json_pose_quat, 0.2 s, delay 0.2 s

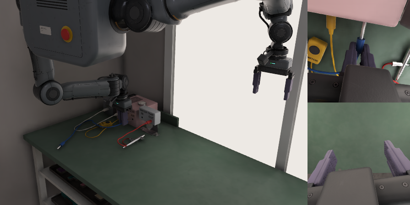R 359 -536 366, 0 0 -100, 0 -100 0, 94. L 401 152 47, 7 -2 -100, -18 -98 0, 12. Base. Camera -787 -846 784, 76 53 -38, 57 -82 1
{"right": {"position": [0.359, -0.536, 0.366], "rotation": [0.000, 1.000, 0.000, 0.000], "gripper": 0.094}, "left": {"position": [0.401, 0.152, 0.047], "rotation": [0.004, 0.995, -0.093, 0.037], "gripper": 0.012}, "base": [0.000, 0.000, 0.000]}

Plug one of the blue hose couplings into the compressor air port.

{"left": {"position": [0.407, 0.152, 0.047], "rotation": [0.004, 0.995, -0.088, 0.037], "gripper": 0.000}}
